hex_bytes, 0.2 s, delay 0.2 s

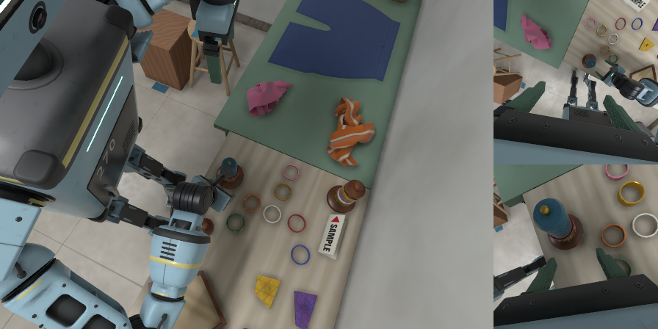R -53 765 233, 25 89 37, 83 1 -56, 75. L -34 383 397, 0 100 0, -18 0 -98, 110. Base. Camera 1641, 3 92 39, 100 -4 0

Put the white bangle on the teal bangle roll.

8B99AA85973D80F99B522800800800800800800000800800800
